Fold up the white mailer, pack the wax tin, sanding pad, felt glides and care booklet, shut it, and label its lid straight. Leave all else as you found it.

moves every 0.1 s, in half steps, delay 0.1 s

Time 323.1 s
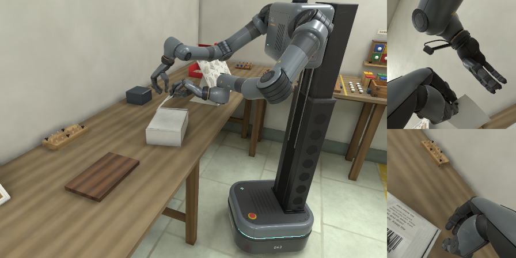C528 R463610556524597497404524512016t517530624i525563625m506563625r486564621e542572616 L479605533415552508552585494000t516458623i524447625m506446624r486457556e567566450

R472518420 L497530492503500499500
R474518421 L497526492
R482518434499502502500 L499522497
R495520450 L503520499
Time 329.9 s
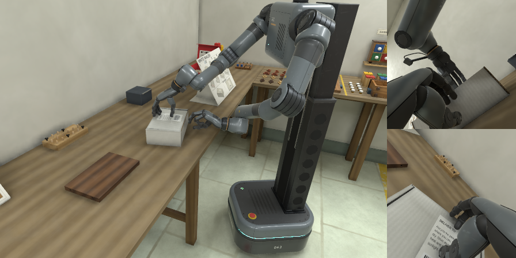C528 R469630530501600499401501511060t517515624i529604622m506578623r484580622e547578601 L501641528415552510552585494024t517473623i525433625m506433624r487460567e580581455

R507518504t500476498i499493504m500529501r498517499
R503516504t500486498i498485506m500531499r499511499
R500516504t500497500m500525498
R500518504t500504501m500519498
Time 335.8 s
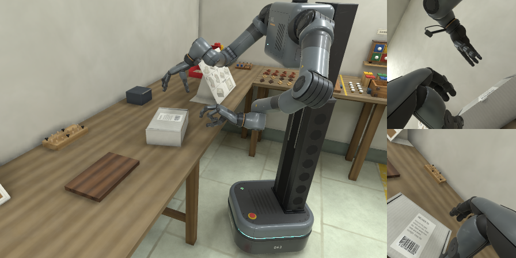C528 R481602541497600501401497512093t516492623i529601625m506602624r482602621e549579614 L516625508416553510552585494040t517481623i526425625m506425624r487460567e590563435

hold
hold
hold
hold
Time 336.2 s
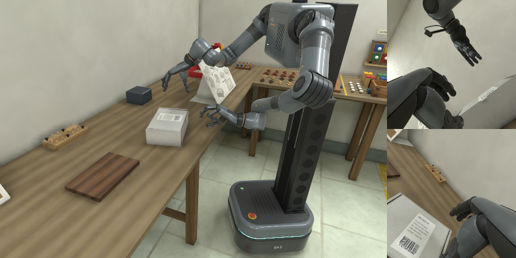C528 R482602541497600501401497512093t516492623i529601625m506602624r482602621e549579614 L516625508416553510552585494040t517481623i526425625m506425624r487460567e590564435

hold
hold
hold
hold
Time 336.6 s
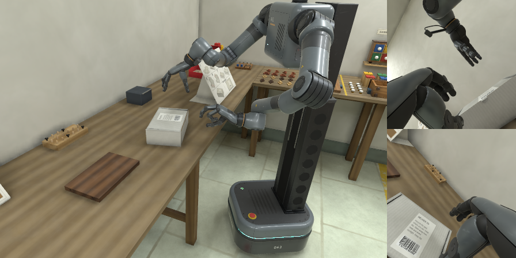C528 R482602541497600501401497512093t516492623i529601625m506602624r482602621e549579614 L516625508416553510552585494040t517481623i526425625m506425624r487460567e590564435

done
